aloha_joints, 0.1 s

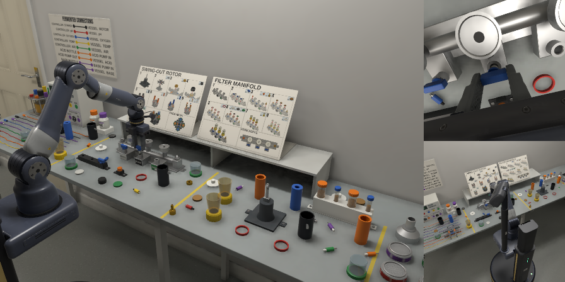R joints 6 43 76 0 62 -6, 565 -48 94, 0 1 -100, 0 -100 -1, 37. Torso joints 511. Base. Camera -536 -1184 853, 75 50 -43, 55 -84 -1
[0.098, 0.746, 1.320, 0.006, 1.077, -0.102, 0.33, 0.511, 0.000, 0.000, 0.000]

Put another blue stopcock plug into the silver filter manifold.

[0.098, 0.760, 1.331, 0.006, 1.052, -0.101, 0.26, 0.511, 0.000, 0.000, 0.001]
